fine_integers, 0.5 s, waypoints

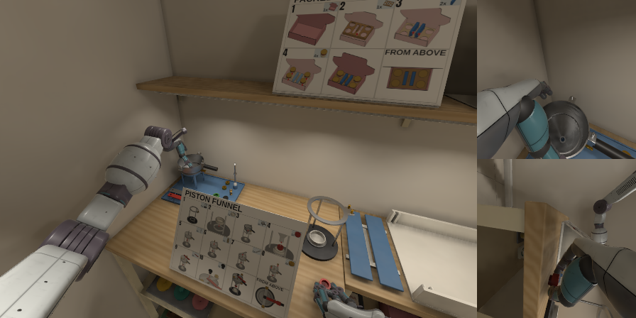R 468 -243 21, 88 7 -46, -6 100 5, 16, tips 22 33 153, 24 82 155, 9 56 78. L 954 363 181, 20 -37 -91, -87 -50 1, 119, tips 21 33 141, 30 -149 141, 6 -149 141. Base. Camera 138 9 696, 85 9 -52, 10 -99 0
46752,-24251,2056,-278,20537,871,1560,2207,3291,15290,2379,8155,15483,882,5627,7841,95369,36339,18116,24805,-14321,5450,11900,2133,3310,14083,2981,-14852,14091,568,-14943,14147,0,0,0

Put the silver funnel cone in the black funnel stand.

46771,-24260,2023,-279,20540,866,60,2436,4893,14887,2538,6648,15070,884,5637,7843,96270,35523,15980,24721,-14424,5438,11900,2133,3338,14068,2977,-14870,14081,568,-14882,14170,-2,-17,-4
